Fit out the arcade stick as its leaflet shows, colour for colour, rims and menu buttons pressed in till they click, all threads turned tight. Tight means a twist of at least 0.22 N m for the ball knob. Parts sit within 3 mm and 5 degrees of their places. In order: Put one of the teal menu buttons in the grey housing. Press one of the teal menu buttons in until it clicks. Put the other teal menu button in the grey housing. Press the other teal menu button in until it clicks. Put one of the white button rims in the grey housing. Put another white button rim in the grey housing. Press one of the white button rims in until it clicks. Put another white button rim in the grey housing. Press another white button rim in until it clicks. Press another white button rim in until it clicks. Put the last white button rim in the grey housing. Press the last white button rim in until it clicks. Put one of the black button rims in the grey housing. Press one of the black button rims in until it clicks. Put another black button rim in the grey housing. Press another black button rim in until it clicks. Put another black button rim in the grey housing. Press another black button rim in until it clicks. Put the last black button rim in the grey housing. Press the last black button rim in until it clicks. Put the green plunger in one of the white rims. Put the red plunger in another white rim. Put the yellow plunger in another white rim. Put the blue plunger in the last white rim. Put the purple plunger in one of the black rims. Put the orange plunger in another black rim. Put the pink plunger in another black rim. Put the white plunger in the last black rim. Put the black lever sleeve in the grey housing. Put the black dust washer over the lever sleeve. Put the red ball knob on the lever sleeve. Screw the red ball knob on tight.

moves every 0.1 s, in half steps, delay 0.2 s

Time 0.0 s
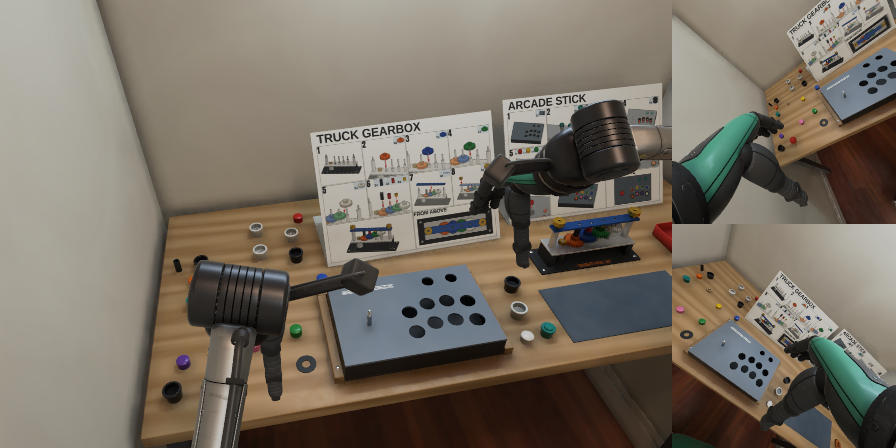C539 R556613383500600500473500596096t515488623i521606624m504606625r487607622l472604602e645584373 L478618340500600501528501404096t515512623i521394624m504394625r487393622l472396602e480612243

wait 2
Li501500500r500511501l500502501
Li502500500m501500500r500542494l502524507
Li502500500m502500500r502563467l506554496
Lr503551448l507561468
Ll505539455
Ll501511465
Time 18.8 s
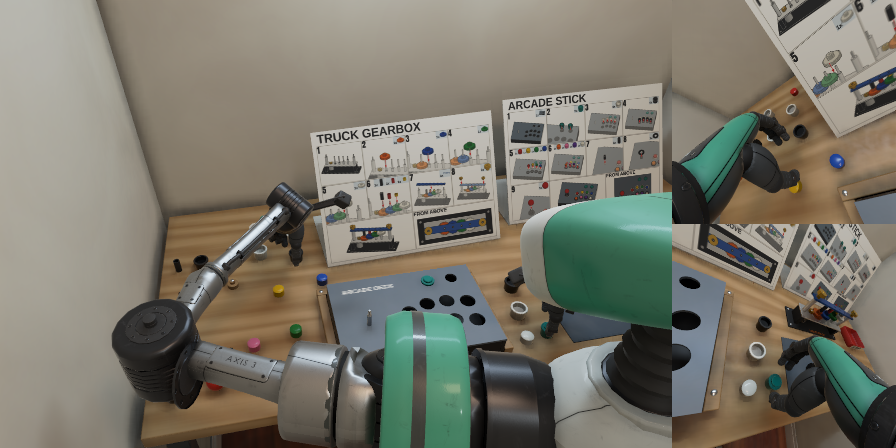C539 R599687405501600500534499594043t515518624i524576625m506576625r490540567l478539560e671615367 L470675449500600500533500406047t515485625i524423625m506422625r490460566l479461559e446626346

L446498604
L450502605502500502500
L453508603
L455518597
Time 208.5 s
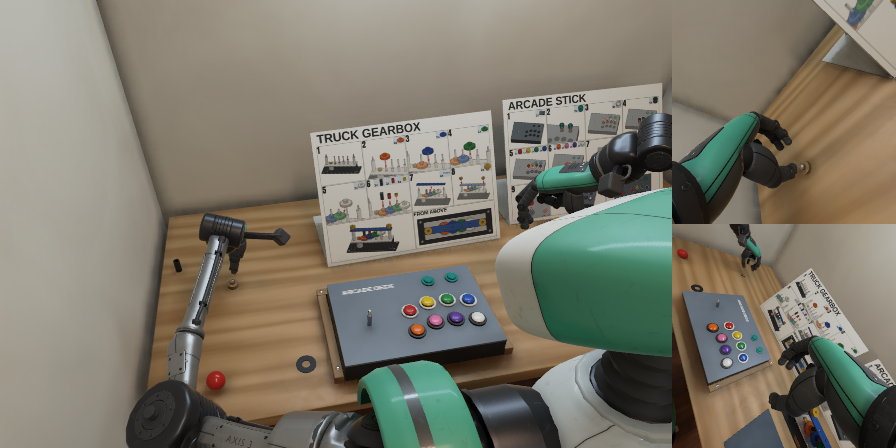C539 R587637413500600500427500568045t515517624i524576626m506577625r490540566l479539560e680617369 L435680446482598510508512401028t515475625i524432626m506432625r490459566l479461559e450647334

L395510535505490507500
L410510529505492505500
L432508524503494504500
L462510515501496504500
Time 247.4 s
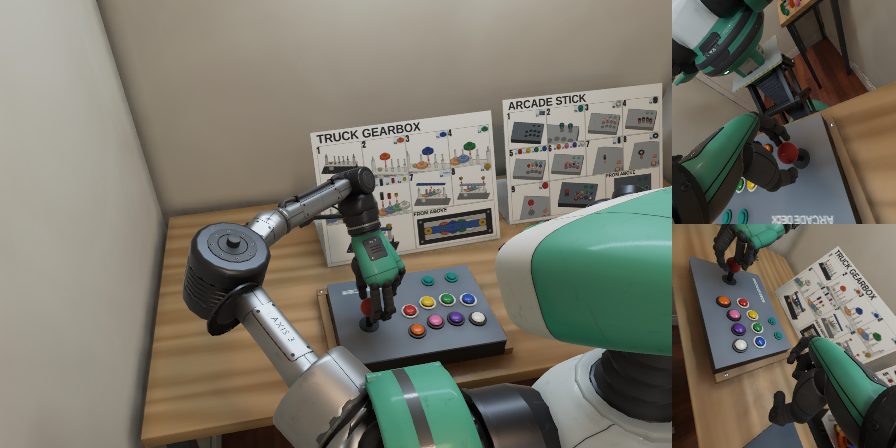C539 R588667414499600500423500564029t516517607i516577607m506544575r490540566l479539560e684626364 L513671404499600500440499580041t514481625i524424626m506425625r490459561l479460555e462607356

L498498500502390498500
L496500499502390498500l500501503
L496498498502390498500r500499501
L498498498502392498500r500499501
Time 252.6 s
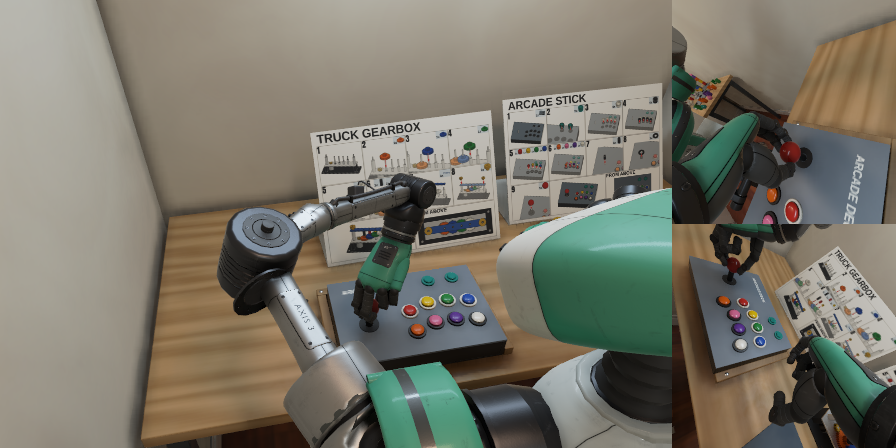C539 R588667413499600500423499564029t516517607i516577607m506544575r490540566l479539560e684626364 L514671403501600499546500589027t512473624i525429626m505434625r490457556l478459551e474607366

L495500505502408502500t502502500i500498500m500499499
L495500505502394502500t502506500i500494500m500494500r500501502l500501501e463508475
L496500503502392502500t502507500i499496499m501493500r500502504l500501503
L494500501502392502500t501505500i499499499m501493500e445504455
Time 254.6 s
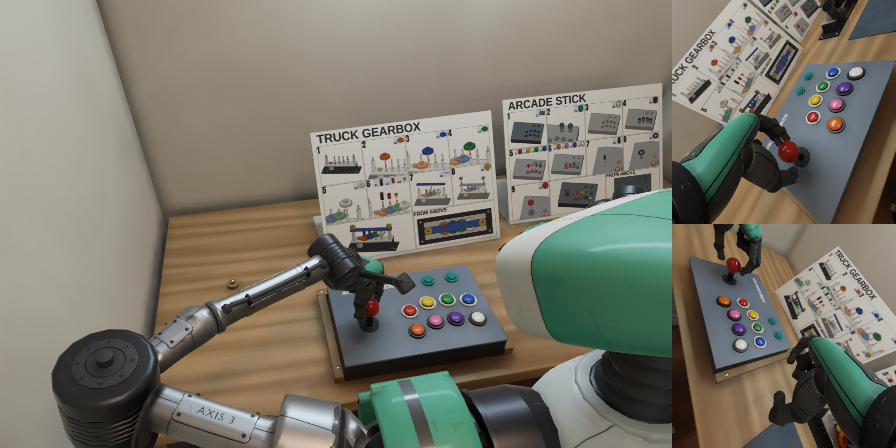C539 R588668413500600500423500564029t516517607i516577607m506544575r490540566l479539560e684626364 L511672403500600499485499401040t515481624i524425626m507426626r490459566l479461560e442613322

L502496500502424502500
L502498500502464502500
hold
hold
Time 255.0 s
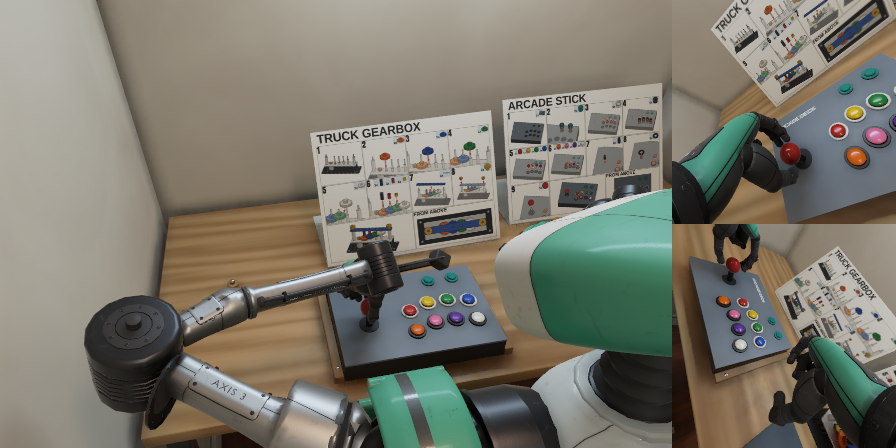C539 R588668414500600500423500564029t516517607i516577607m506544575r490540566l479539560e684626364 L512672403500600501528501404040t515481624i524425626m507426626r490459566l479461560e446610333

L500500498498504500500i500502500m500502500
L500500498498510500500t500494501i500507500m500507500
L500500500500522500500t500489501i500511500m500511500
L500500500500538500500t500492499i500504499m500504499l500500499
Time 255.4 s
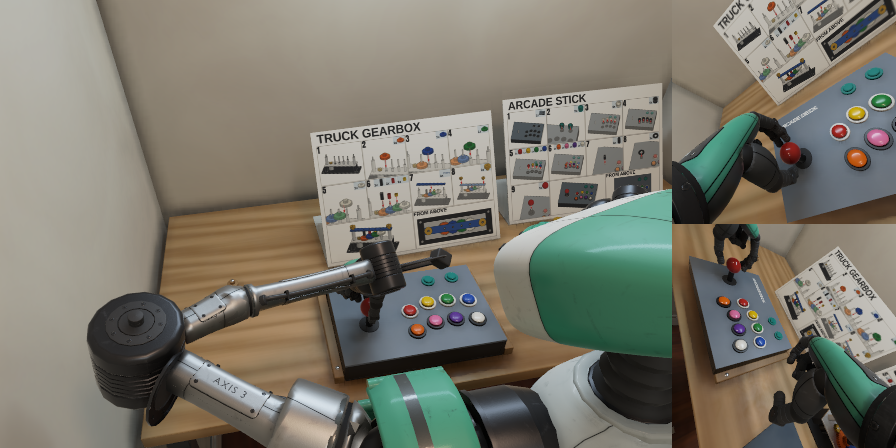C539 R588667413500600500423500564029t516517607i516577607m506544575r490540566l479539560e684627364 L512672403500600500525500403037t515479624i524428626m507428626r490459566l479461560e446611333

L500500500500564500500t501484495i499508497m499506497r500500497l500500498
L500500500500586500500t503474490i498514495m499510495l501500497e479516443
L500500502500594498500t503473490i498516495m499512495r500500497
L500498502500592498500t503473490i498519495m500513495r500500497l501499497
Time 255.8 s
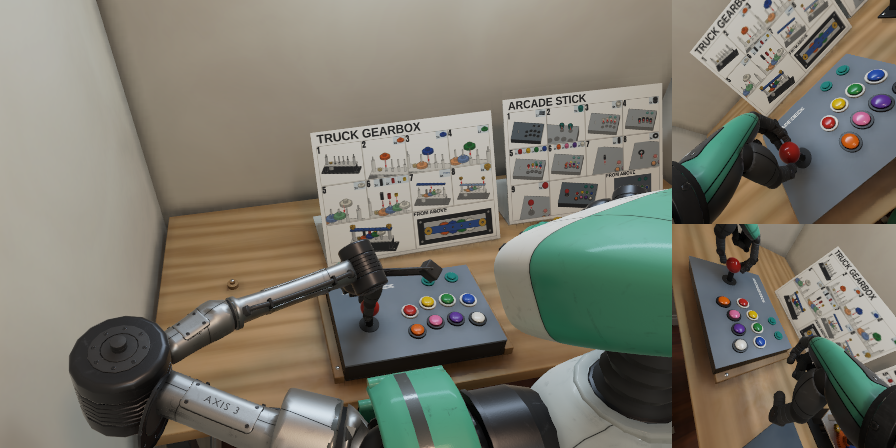C539 R588668413500600500423500564029t516517607i516577607m506544575r490540566l479539560e684626364 L512672403499600499483499401026t515473624i524430625m506434624r490459563l479461558e443614324

L502498502500590498500
L502498502500588498500r500500497l500500498
L502498500500590498500r500500497l500500498e508498531
L502500500500598500500
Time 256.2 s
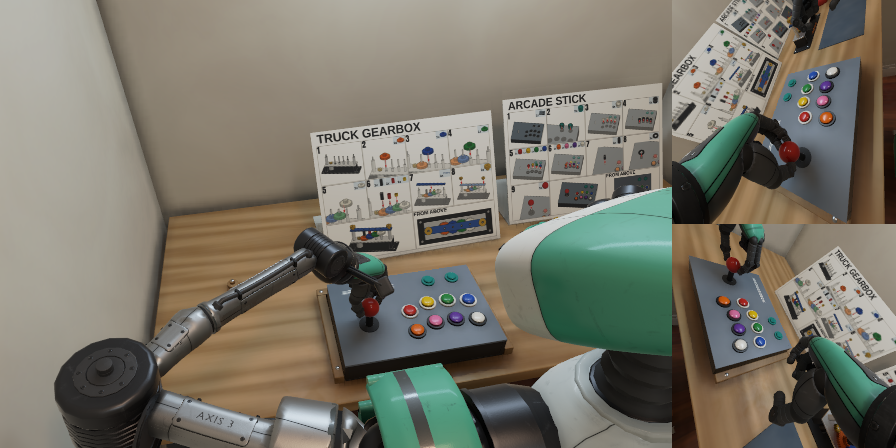C539 R588668414500600500423500564029t516517607i516577607m506544575r490540566l479539560e684626364 L512672404500600500422500438025t515472624i524430625m506434624r490460560l479461554e442615323

L502500500500604500500
L502498498498606498500r500499498l500499498
L502498498498608498500e540502584
L502498496500608500500
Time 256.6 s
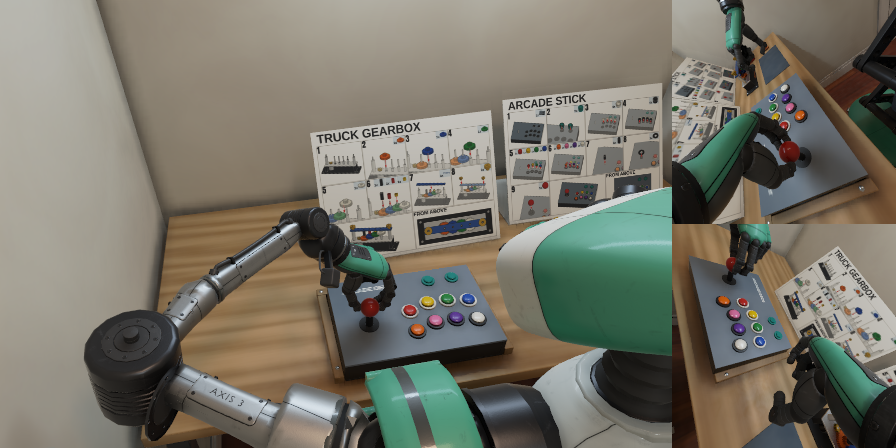C539 R588668414500600500423500564029t516517607i516577607m506544575r490540566l479539560e684626364 L512672404500600500400500496025t515472624i524430625m506434624r490459558l479460553e446616335

L502498496500608500500t503478492i498517495m499510496r499499499l500499499e556496584
L502498496500608500500t503481494i498515496m500509497
L501498496500606502500t504478493i498516496m500510497r500499499
L501498496500606502500t503482494i499514496m500508497r500498499l500499500e559496560
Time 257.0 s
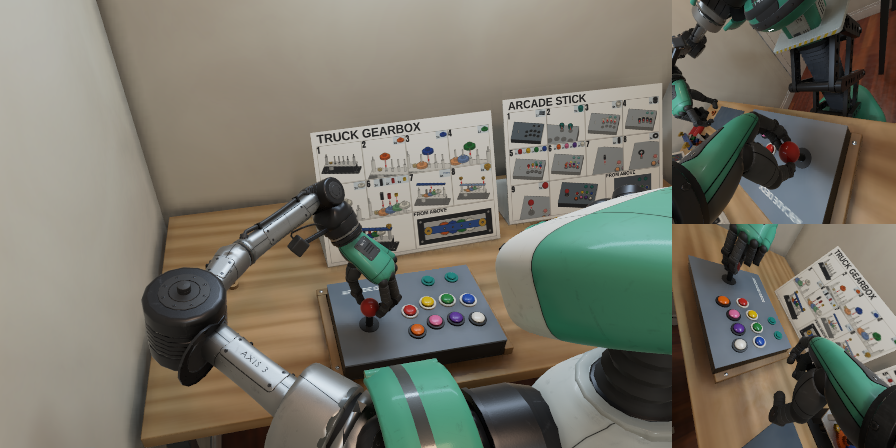C539 R588667414500600500423500564029t516517607i516577607m506544575r490540566l479539560e684626364 L514672404501600500426501567025t514472624i523430625m506434625r490458556l478459551e457616352

L499498496500606502500t504482495
L499496496500606500500t504478493i499515496m500509496e551472539
L498496498500606500500t504480494i498514496e551452531
L496496498500606502500t504476492i498516496m500510496e542448519
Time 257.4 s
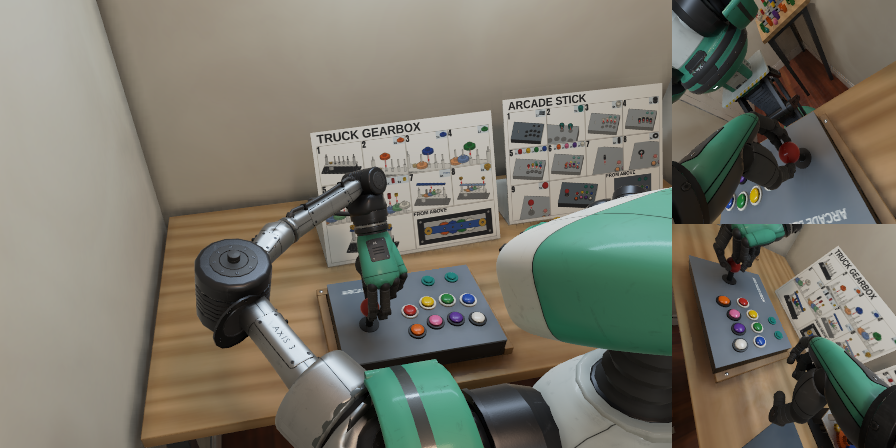C539 R588668414500600500423500564029t516517607i516577607m506544575r490540566l479539560e684626364 L514672403501600500493500600026t514473624i524430625m506434625r490457556l478458551e468614363

L496496498500598502500t505474491i498517495m499511496e529458510
L496496499500560502500t505472490i498518495m499512495
L496496501502522500500
hold
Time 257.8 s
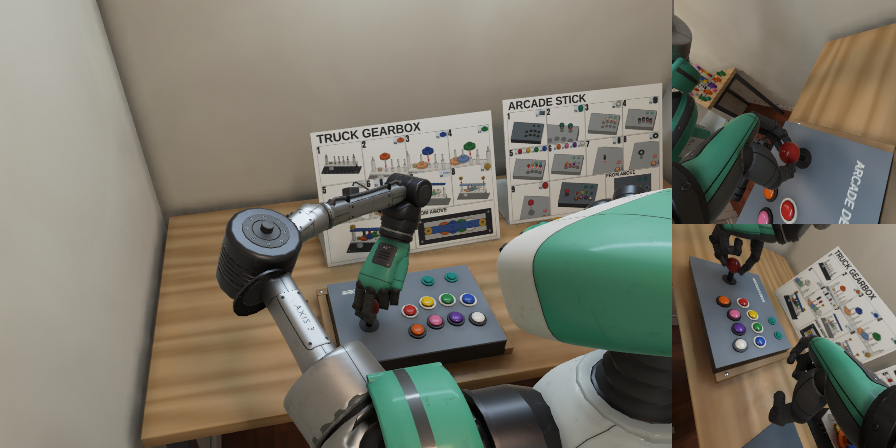C539 R588667413499600500423500564029t516517607i516577607m506544575r490540566l479539560e684626364 L514672403500600499555501584025t514473624i523431625m505435625r490457556l478458551e475606366

hold
L498496502500496500500t504480494i499512497m500508497
L498496502500490500500t501494499i500504499m500502499
L498496504502476500500t500501500i500499500m500499500
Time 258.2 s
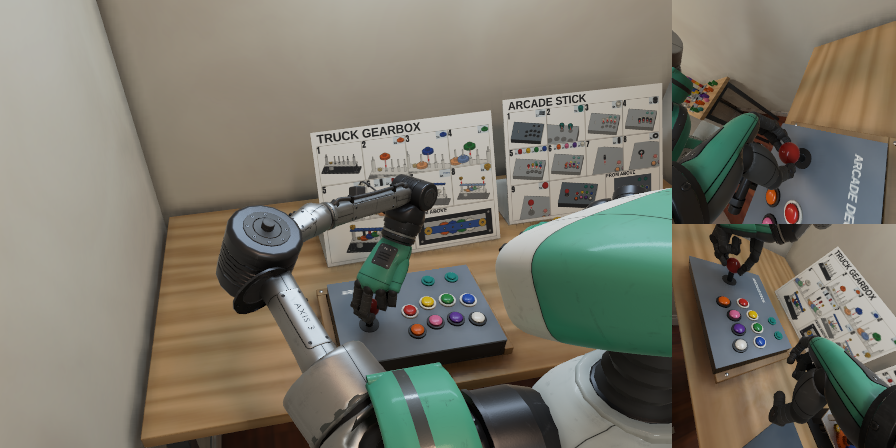C539 R588667413500600500423500564029t516517607i516577607m506544575r490540566l479539560e684626364 L514672403500600499554501584026t513473624i523431626m505435625r490457556l478458551e475606366

L498496504502460500500t500501500i500499500m500499500e496498498
L498498504502432500500t501502500i500498500m500499500
L499500504502408500500t501502500i500498500m500499500
L498502502502394500500t501506500i500495500m500495499r500501502l500501501e461510475
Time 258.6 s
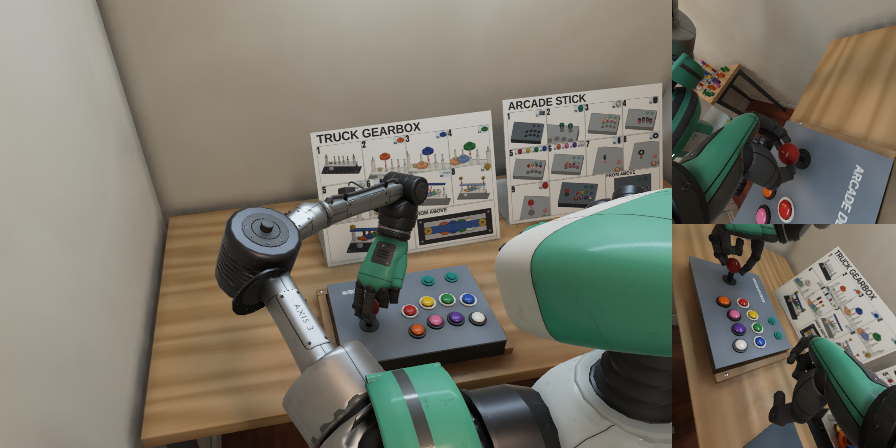C539 R588668413500600500423500564029t516517607i516577607m506544575r490540566l479539560e684626364 L514672403500600500521500598031t513476624i524428626m505431625r490457556l478458551e474607365

L498500502500392500500t501505500m501494499r500502504l501502503
L496500501500392500500t501504500i500498500m501495500r500504505l501502506e447504457
L496502501500392500500i500501500r500502506l500501503
L496500499502390500500m500500501r500500504l500500502e436498433
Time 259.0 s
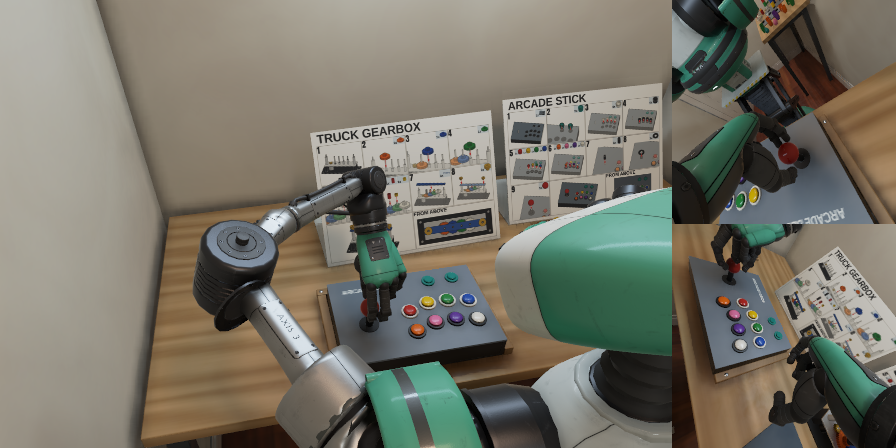C539 R588668413500600500423500564029t516517607i516577607m506544575r490540566l479539560e684626364 L513672404499600500448500585041t514481624i524424626m506425625r490460560l478460555e465609359

L498498500502390498500t501500500r500499503l500500502
L496498499502392498500r500500502e438496415
L496500498502392498500r500500502
L496500498502392498500r500500502l500500502
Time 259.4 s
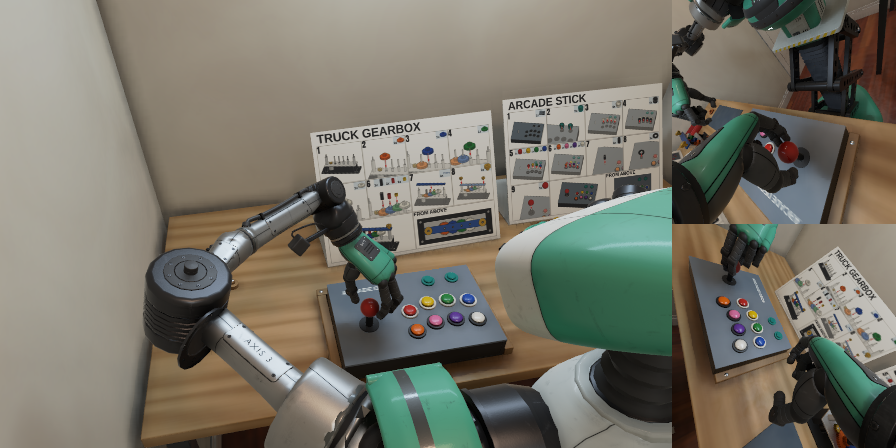C539 R588668413500600500423500564029t516517607i516577607m506544575r490540566l479539560e684626364 L513672404499600500406499535040t515481624i524426626m506426626r490459564l478460557e453609345

L498500498500392498500e463494415
L500496498502398498500
L500496498502406498500l501501501
L501496496502414498500
